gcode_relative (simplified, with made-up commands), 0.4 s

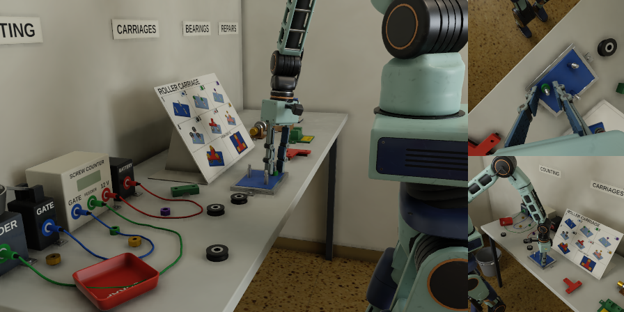R 373 -297 842, 7 12 -99, 47 87 14, 34. Base. Camera 68 826 1206, 34 -90 -28, -94 -35 -3

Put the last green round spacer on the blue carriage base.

G91 G1 X3.7 Y5.7 Z49.6 A0.0 B0.0 C0.5 S31.4
